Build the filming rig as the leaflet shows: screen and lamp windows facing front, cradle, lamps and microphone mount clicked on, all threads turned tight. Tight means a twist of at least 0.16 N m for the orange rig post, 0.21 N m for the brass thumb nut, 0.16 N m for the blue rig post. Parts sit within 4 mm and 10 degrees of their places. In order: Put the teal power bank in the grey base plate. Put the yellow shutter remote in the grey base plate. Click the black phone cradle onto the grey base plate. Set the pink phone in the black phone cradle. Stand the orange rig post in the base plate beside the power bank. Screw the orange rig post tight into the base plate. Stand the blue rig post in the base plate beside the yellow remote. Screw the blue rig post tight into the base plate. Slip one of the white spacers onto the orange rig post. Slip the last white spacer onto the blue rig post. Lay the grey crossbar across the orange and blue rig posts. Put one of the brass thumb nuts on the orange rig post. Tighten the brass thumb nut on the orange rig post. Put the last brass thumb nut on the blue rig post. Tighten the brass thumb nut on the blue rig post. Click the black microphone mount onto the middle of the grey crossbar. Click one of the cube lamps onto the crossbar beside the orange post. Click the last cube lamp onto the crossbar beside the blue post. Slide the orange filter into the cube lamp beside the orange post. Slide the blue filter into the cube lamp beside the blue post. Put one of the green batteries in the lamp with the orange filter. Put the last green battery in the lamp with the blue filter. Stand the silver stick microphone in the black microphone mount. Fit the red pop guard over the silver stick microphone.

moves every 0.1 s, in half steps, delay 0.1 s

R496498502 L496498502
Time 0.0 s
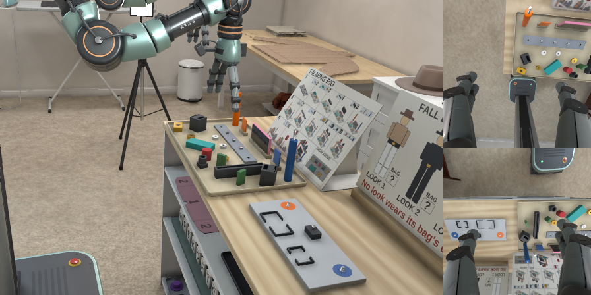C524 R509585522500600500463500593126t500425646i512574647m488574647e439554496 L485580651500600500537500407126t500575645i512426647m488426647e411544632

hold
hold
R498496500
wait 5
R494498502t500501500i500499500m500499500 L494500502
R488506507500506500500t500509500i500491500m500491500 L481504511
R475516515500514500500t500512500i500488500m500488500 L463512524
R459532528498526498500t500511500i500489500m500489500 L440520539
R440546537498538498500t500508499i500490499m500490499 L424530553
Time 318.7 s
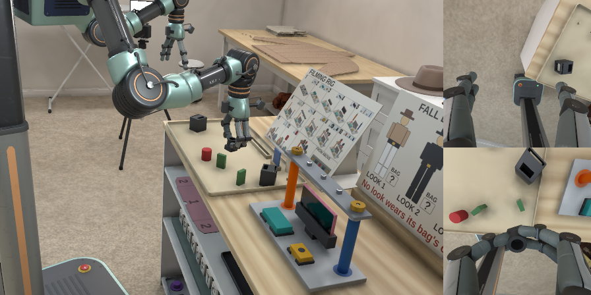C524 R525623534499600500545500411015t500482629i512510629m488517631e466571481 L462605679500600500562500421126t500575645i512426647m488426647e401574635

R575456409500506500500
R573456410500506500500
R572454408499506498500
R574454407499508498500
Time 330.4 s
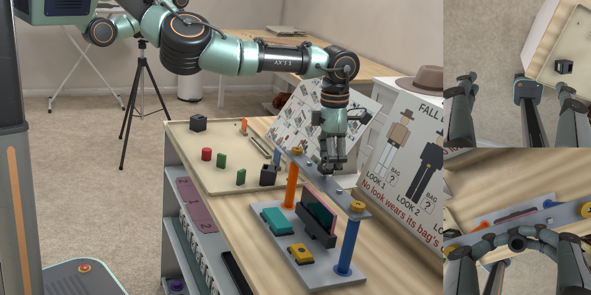C524 R571609481509600498507497400015t500482629i512510630m488518630e486544474 L462605679500600500562500421126t500575645i512426647m488426647e401574635

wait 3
R494500502
R494502502
R497504503502502501500
R496502501
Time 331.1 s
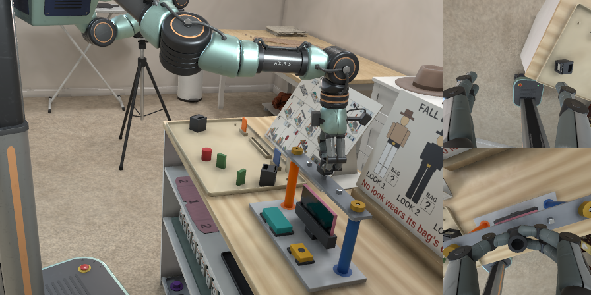C524 R571610481508600498506498400015t500482629i512510630m488518630e486545475 L462605679500600500562500421126t500575645i512426647m488426647e401574635

R496500501
hold
hold
hold
hold
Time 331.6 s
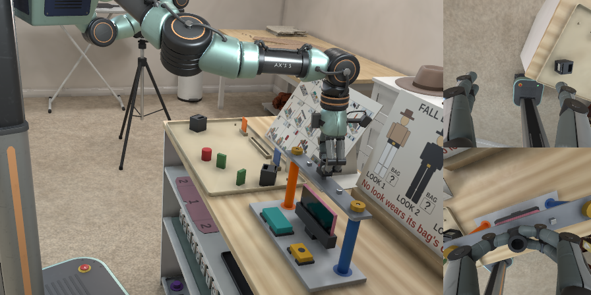C524 R571610481508600499506498400015t500482629i512510630m488518630e486545475 L462605679500600500562500421126t500575645i512426647m488426647e401574635

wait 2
R496498501
R496502501
R496504499
R496504499
R496504501
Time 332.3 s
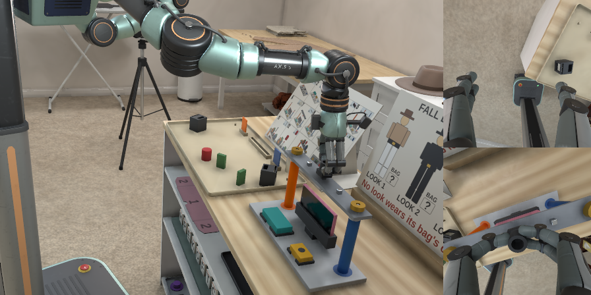C524 R571612481508600498506498400015t500482629i512510630m488518630e486546475 L462605679500600500562500421126t500575645i512426647m488426647e401574635

R496504501
R496504501
R496504501
R496502501
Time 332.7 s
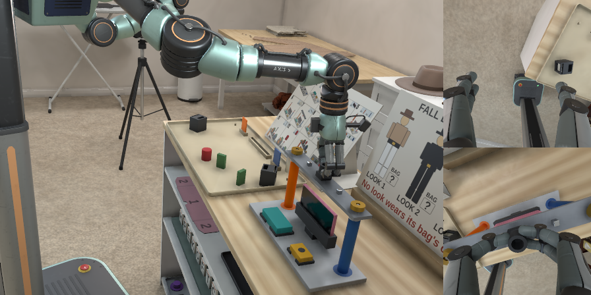C524 R571613481508600499506498400015t500482629i512510630m488518630e487547476 L462605679500600500562500421126t500575645i512426647m488426647e401574635

R496502501
Rt500518488i500494498m500478485
Rt500520487i500492497m500477484
Rt500521485i500491496m500476483
R496506501
R496514501
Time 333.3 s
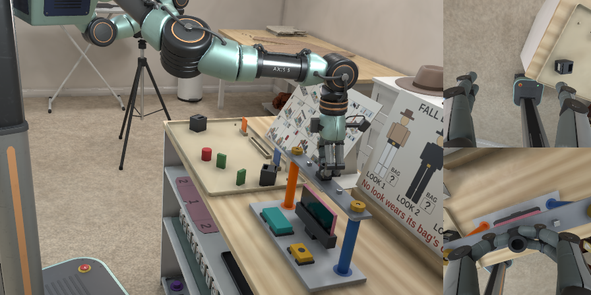C524 R571613481508600499506498400014t500482629i512510630m488518630e487547476 L462605679500600500562500421126t500575645i512426647m488426647e401573635

R496522499
R496528499500500500500
R496534499i500487491m500479490
R496536499
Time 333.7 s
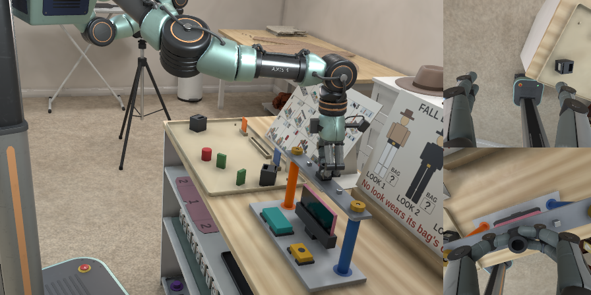C524 R571614481509600498506498400014t500483628i512509629m488519629e487547478 L461605680501600500562500421126t500575645i512426647m488426647e401573635

R496536499
R496536499
hold
hold
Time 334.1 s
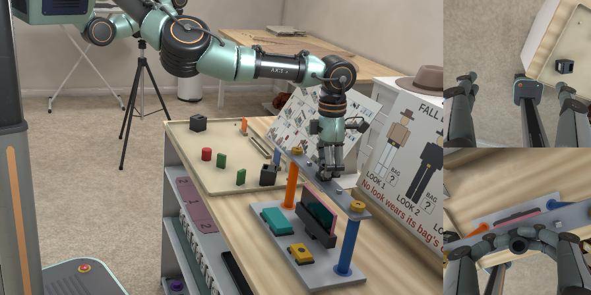C524 R571614481509600498507497400014t500483627i512509628m488520628e487548478 L461605680501600500562499421126t500575645i512426647m488426647e401573635

R496524499t500519488i500489493
R496512499
R496502499
R496494499
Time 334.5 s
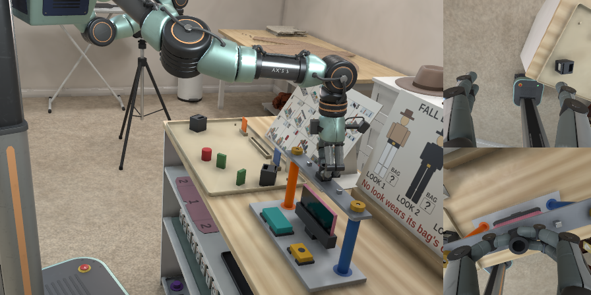C524 R571614481508600498506498400014t500483628i512508628m488519629e487547477 L462605679500600500562500422126t500575645i512426647m488426647e401573635

R494490500
R494488500
R496488499
Rt500520485
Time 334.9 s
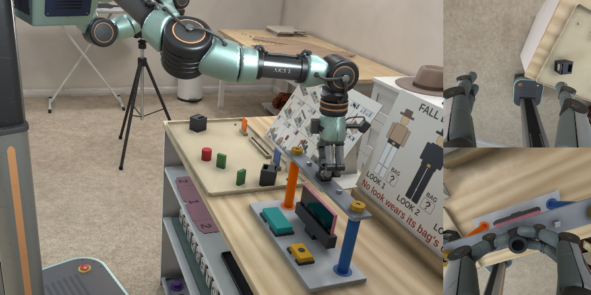C524 R571614481507600499506498400014t500483629i512508628m488518630e486547476 L462605679500600500562500421126t500575645i512426647m488426647e401574635

R496488501
hold
R496490501t500516490i500491494m500483492
R496494501t500506497i500497498m500494498
R494500502t500499500i500501500m500501500
Rt500498500i500502500m500502500
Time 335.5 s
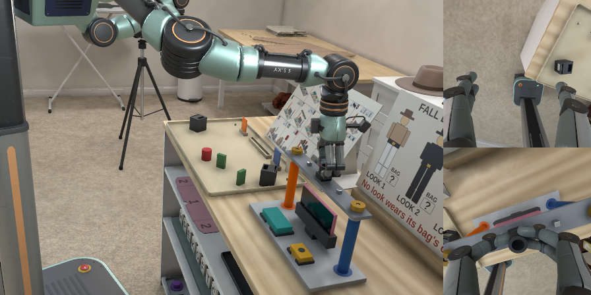C524 R571613481508600498506498400015t500482629i512510629m488518630e486547476 L462605679500600500562500421126t500575645i512426647m488426647e401574635

Rt500497500i500503499m500503500
Rt500496500i500503499m500504500
R494500500t500494500i500512500m500508500
Rt500496500i500514501m500509501
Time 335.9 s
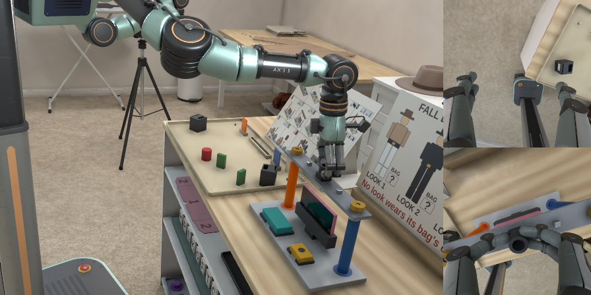C524 R571614481508600499506498400021t500479629i512513629m488521630e486547476 L462605679500600500562500421126t500575645i512426647m488426647e401574635

Ri500512501m500508501
R498496499i500504501m500503500
R498476499501500504500m500496500
R498452501502500508500m500494500
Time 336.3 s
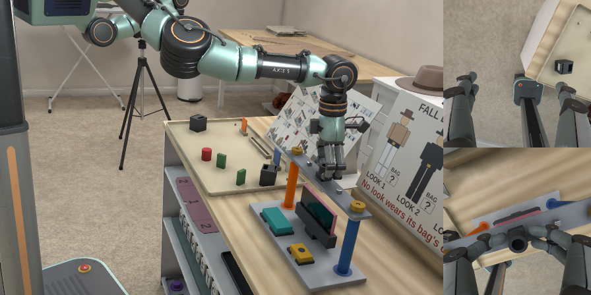C524 R570613481508600499506498400034t500475629i512525630m488529630e487546476 L462605679500600500562500421126t500575645i512426647m488426647e401574635

R498442501503500510500i500499500m500495500
R496444501501500512500
R494464502
hold
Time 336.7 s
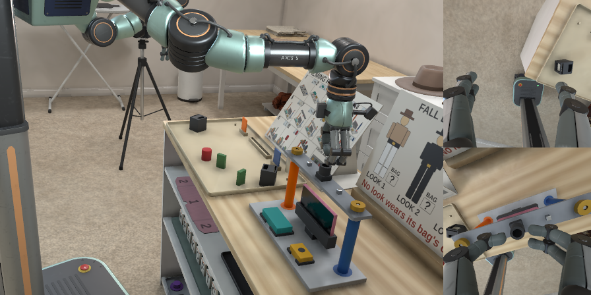C524 R571602481500600500506500400031t500475629i512524630m488523630e491543479 L462605679500600500562500421126t500575645i512426647m488426647e401574635

R496496499
hold
hold
B500507500
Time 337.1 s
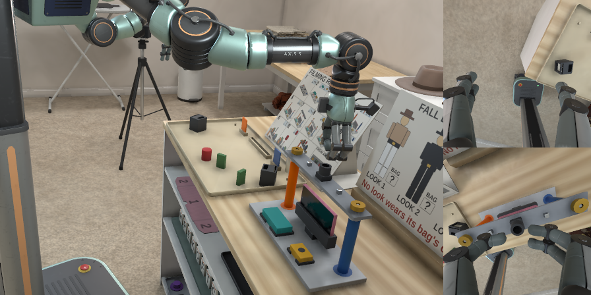C524 R571602481500600500506500400031t500475629i512524630m488523630e491543479 L462605679500600500562500421126t500575645i512426647m488426647e401574635

B500520500
B500535500
B500548500
B500555500
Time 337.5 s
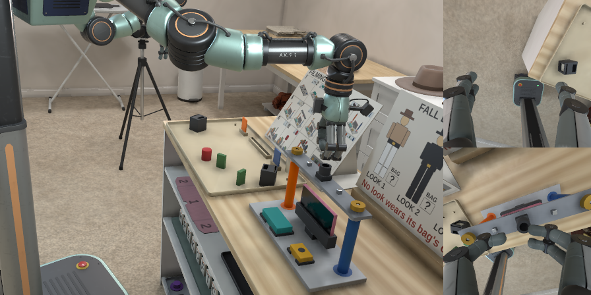C524 R565603488499600500506500400031t500475629i512524630m488523630e482543489 L456605686500600501562501421126t500575645i512426647m488426647e392574646

B499560500
B499558500
B500554500
B500543500
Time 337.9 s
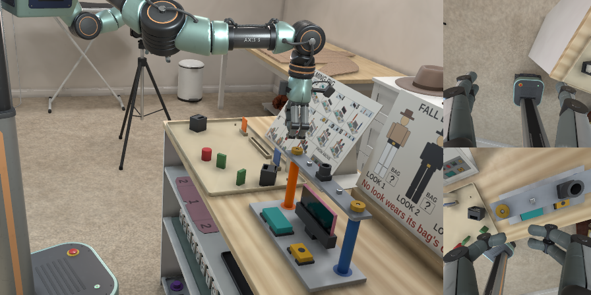C524 R548601509500600500506500400031t500475629i512524630m488523630e467543509 L439605707501600500562500422126t500575645i512426647m488426647e377574665

B500530500
B500515500
hold
hold
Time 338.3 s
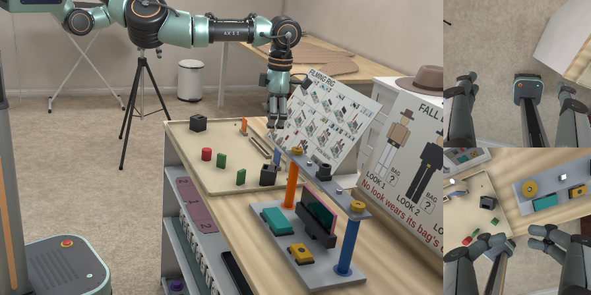C524 R541601519500600499506499400031t500475629i512524630m488523630e462543515 L432605717501600500562499421126t500575645i512426647m488426647e372574671

hold
hold
hold
hold
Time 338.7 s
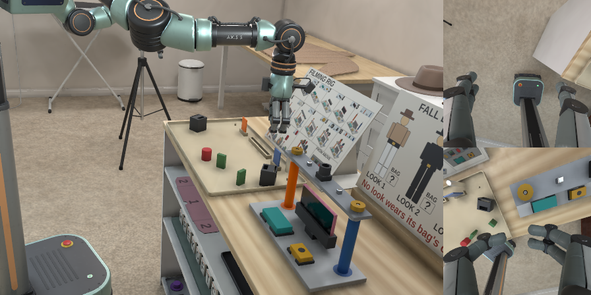C524 R542602517500600500506500400031t500475629i512524630m488523630e462543515 L433605715500600500562500421126t500575645i512426647m488426647e372574671

hold
hold
hold
R496498501
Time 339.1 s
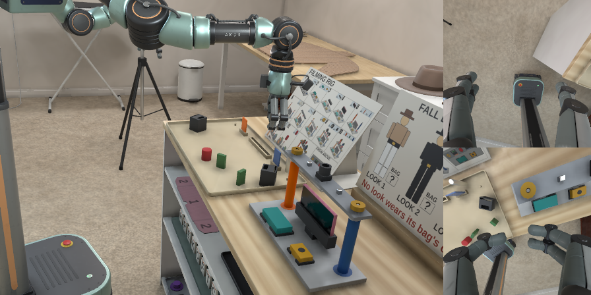C524 R542602517500600500506500400031t500475629i512524630m488523630e462543515 L433605715500600500562500421126t500575645i512426647m488426647e372574671

R491500513500494500500
R484502525500486500500t500499500m500501500
R475510544500476500500
R469516562500466500500t500498500i500502500m500502500
